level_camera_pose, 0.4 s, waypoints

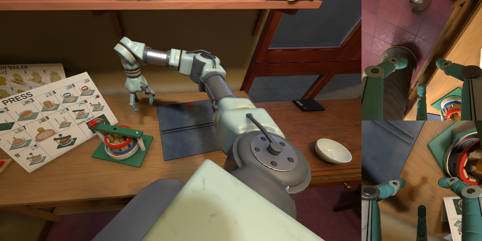R -190 416 512, -1 100 0, -98 -1 -22, 69, tips 0 -42 146, 37 21 147, -36 21 147. L -530 368 -11, 0 100 0, -86 0 51, 60, tips 0 38 147, 33 -19 147, -33 -19 146. Base. Head -49 46. Camera 586, 0 72 69, 100 0 0
R453604378499600500402499478069t500500500i500500500m500500500 L368592247500600500414500551060t500500500i500500500m500500500 B500500500 E500500

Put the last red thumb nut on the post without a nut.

R486610400499600500415500447069i501500499
